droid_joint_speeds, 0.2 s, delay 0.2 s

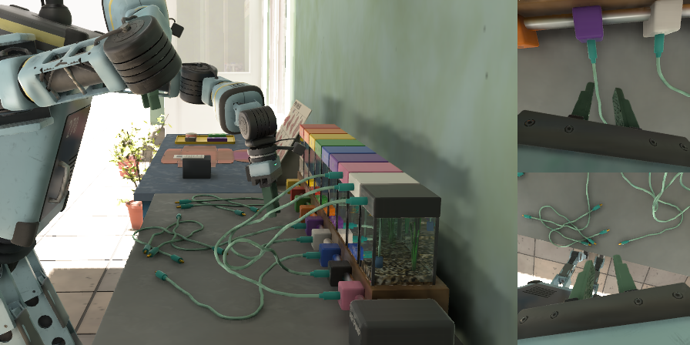R joints 117 40 -60 140 111 -103 77, 283 -138 1174, 19 10 -98, 44 -90 -1, 30. L joints 104 7 -103 75 81 -69 52, 549 -11 912, 18 -6 -98, -31 -95 0, 30. Torso joints 476. Base. Camera 420 -1527 1294, 6 98 -19, 100 -6 1

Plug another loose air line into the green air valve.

[0.02, 0.00, 0.01, 0.00, 0.01, -0.01, 0.01, 0.73, 0.03, 0.22, -0.17, 0.81, -0.28, 0.44, -0.60, 0.72, -0.004, 0.000, 0.000, 0.00]
